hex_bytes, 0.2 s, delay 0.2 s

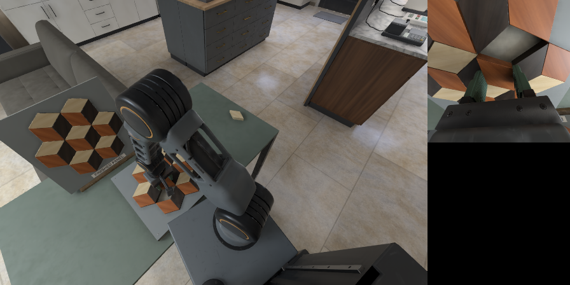R -215 714 299, 1 100 -1, -69 0 -73, 51. Base. Camera 1600, 0 82 57, 100 0 0

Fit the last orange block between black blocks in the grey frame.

7FF7F98138008008007F9800800800
